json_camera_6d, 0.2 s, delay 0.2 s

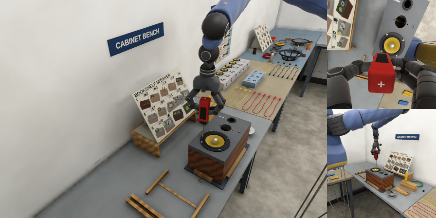R 181 9 910, 5 83 56, 91 19 -36, 36, tips 0 -30 158, 15 28 160, -15 29 160. Base. Camera 890, -6 -83 -56
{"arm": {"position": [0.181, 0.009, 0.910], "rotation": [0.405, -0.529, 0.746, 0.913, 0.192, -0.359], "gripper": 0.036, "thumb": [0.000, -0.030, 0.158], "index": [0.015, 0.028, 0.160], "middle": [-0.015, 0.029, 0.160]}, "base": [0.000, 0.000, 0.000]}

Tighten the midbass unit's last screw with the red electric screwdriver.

{"arm": {"position": [0.220, -0.037, 0.941], "rotation": [0.405, -0.529, 0.746, 0.913, 0.191, -0.360], "gripper": 0.021, "thumb": [0.000, -0.011, 0.149], "index": [0.015, 0.012, 0.153], "middle": [-0.015, 0.012, 0.152]}, "base": [0.000, 0.000, 0.000]}
